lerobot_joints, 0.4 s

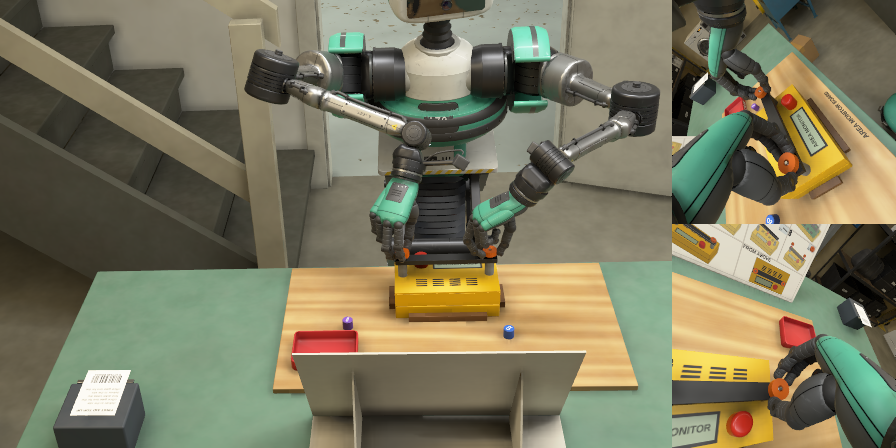R joints 124 29 -113 105 73 -82 104, 537 -83 132, 0 1 -100, 89 -46 -1, 21, tips 16 28 124, 24 64 125, 6 63 125, -10 41 65, -21 39 59. L joints 101 40 -88 82 120 -71 -53, 536 86 130, 0 1 -100, 2 100 1, 19, tips 13 -30 124, 24 -64 125, 6 -63 124, -10 -40 63, -21 -39 57. Torso joints 233. Base. Camera 2077 -64 1151, -85 -8 -53, -6 100 -6
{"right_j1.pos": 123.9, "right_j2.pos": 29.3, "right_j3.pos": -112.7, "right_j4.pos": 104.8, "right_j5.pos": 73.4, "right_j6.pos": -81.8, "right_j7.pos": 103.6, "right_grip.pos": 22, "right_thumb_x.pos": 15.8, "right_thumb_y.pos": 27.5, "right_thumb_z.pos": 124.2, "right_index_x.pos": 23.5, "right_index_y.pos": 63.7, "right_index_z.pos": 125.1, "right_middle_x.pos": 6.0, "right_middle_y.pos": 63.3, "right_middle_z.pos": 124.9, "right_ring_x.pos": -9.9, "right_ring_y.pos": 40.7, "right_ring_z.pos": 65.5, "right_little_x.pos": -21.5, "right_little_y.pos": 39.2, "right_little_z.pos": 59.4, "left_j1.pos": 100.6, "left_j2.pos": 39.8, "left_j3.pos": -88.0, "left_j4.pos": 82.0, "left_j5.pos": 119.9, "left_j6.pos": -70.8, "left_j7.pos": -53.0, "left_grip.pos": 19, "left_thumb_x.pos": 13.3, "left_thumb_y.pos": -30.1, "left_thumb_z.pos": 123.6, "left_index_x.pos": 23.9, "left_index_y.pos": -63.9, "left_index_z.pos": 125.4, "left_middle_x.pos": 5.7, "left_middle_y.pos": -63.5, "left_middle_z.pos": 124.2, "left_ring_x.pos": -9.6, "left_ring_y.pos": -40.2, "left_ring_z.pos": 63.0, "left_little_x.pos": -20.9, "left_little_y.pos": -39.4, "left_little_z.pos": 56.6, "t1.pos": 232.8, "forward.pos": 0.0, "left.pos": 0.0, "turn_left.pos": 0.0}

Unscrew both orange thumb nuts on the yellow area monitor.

{"right_j1.pos": 123.3, "right_j2.pos": 44.0, "right_j3.pos": -112.6, "right_j4.pos": 110.1, "right_j5.pos": 75.1, "right_j6.pos": -54.5, "right_j7.pos": 55.9, "right_grip.pos": 3, "right_thumb_x.pos": 17.6, "right_thumb_y.pos": 55.1, "right_thumb_z.pos": 114.8, "right_index_x.pos": 21.5, "right_index_y.pos": 50.8, "right_index_z.pos": 120.8, "right_middle_x.pos": 5.7, "right_middle_y.pos": 49.6, "right_middle_z.pos": 119.4, "right_ring_x.pos": -9.9, "right_ring_y.pos": 40.7, "right_ring_z.pos": 61.0, "right_little_x.pos": -19.9, "right_little_y.pos": 39.2, "right_little_z.pos": 55.0, "left_j1.pos": 111.1, "left_j2.pos": 48.0, "left_j3.pos": -99.8, "left_j4.pos": 103.6, "left_j5.pos": 91.4, "left_j6.pos": -51.8, "left_j7.pos": 11.6, "left_grip.pos": 3, "left_thumb_x.pos": 18.4, "left_thumb_y.pos": -54.5, "left_thumb_z.pos": 114.7, "left_index_x.pos": 22.0, "left_index_y.pos": -49.9, "left_index_z.pos": 120.8, "left_middle_x.pos": 5.9, "left_middle_y.pos": -53.9, "left_middle_z.pos": 120.7, "left_ring_x.pos": -9.6, "left_ring_y.pos": -40.2, "left_ring_z.pos": 59.0, "left_little_x.pos": -20.8, "left_little_y.pos": -39.9, "left_little_z.pos": 53.8, "t1.pos": 231.8, "forward.pos": 0.0, "left.pos": 0.0, "turn_left.pos": 0.0}
